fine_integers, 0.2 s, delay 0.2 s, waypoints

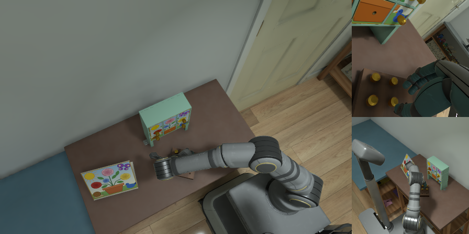R 360 291 68, -1 0 -100, 26 -97 0, 26, tips 13 20 105, 20 59 106, 5 58 105. Base. Camera 144 461 1098, 35 -20 -91, -46 -89 2
36004,29070,6777,-31150,-4070,85,2608,1256,1982,10482,1998,5881,10557,529,5819,10508,0,0,0

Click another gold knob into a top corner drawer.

36053,29004,3619,-31151,-4064,96,1119,1265,2861,10487,2001,4998,10566,528,5151,10513,10,54,4
